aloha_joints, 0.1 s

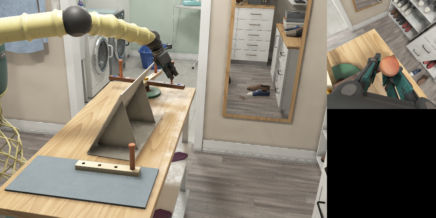R joints 99 0 63 63 90 45 42, 963 228 136, 47 24 -85, 45 -89 0, 17. Torso joints 697. Camera 892 -1576 715, 2 92 -40, 100 -1 1
[1.732, 0.006, 1.097, 1.107, 1.570, 0.788, 0.735, 0.15, 0.697]

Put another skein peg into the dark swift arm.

[1.724, 0.002, 1.093, 1.101, 1.564, 0.780, 0.738, 0.00, 0.697]
